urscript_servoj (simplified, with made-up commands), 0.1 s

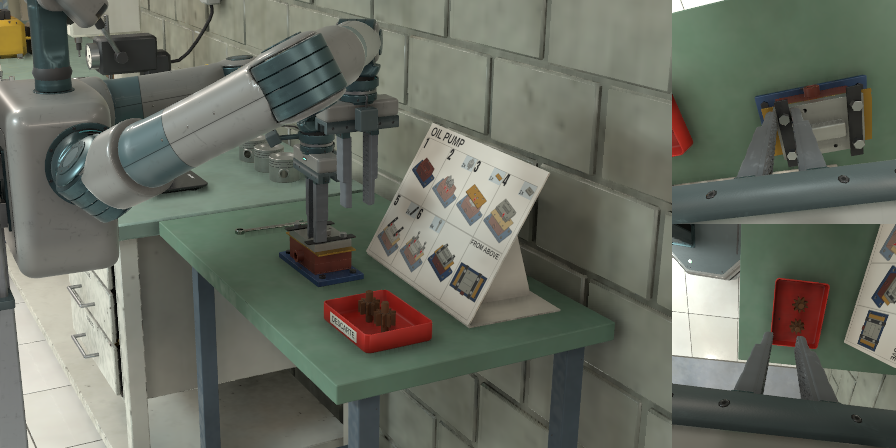R joints 138 53 -121 119 -62 87 147, 480 -302 244, 0 0 -100, 100 0 0, 30. L joints 93 13 -88 104 94 -92 -90, 523 -32 92, 0 0 -100, 2 100 0, 21. Torso joints 643. Camera -249 -1834 756, 39 87 -31, 91 -41 0
right: servoj([2.4123, 0.9320, -2.1038, 2.0694, -1.0812, 1.5123, 2.5608])
right: rq_move(196)
left: servoj([1.6266, 0.2307, -1.5273, 1.8147, 1.6377, -1.6135, -1.5748])
left: rq_move(213)
set_torso([0.643])

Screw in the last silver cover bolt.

left: servoj([1.6450, 0.2328, -1.5508, 1.8132, 1.6521, -1.5896, -0.9425])
